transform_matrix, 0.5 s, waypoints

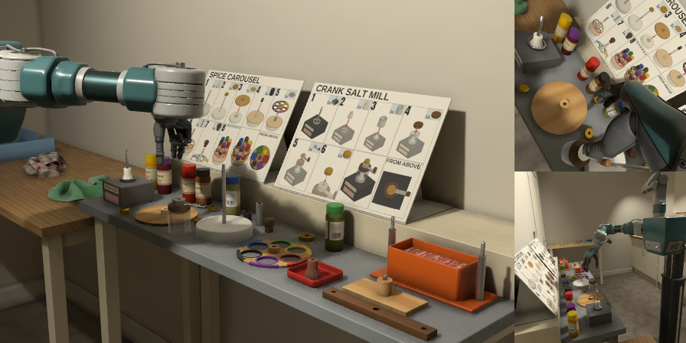R 453 -144 183, -1 -1 -100, 92 39 -1, 72, tips 15 3 125, 23 90 126, 7 90 125, -9 40 65, -21 39 60. Camera -644 -1472 569, 71 66 -24, 68 -73 0
matrix: -0.392 0.920 -0.006 0.453 0.920 0.392 -0.009 -0.144 -0.006 -0.009 -1.000 0.183; gripper: 0.072; thumb: 0.015 0.003 0.125; index: 0.023 0.090 0.126; middle: 0.007 0.090 0.125; ring: -0.009 0.040 0.065; little: -0.021 0.039 0.060

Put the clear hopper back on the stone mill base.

matrix: -0.436 0.900 -0.005 0.441 0.900 0.436 -0.005 -0.195 -0.003 -0.006 -1.000 0.130; index: 0.024 0.090 0.125; middle: 0.007 0.091 0.125; ring: -0.010 0.040 0.065; little: -0.022 0.039 0.060
